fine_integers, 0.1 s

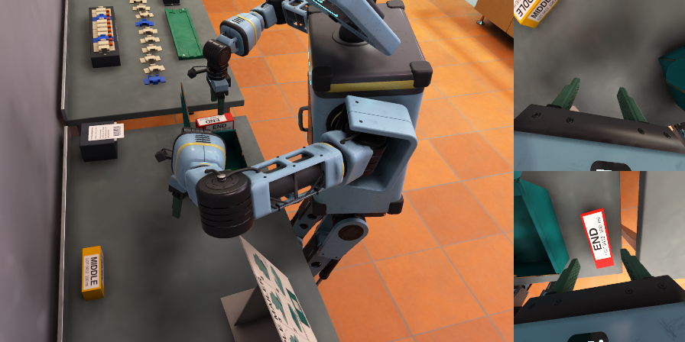R 369 -317 912, -1 1 -100, 38 -92 -1, 75. L 399 203 964, 14 12 -98, -48 -86 -18, 69. Base. Camera 235 967 1876, -1 -71 -71, -100 -4 6
36947,-31740,91231,-30741,-6102,71,7458,39881,20303,96450,-28854,7567,-1634,6900,0,0,0

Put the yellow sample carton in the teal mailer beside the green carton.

36940,-31740,91207,-30742,-6104,84,7458,43932,24162,95061,-27851,9861,-1961,7100,0,-10,2
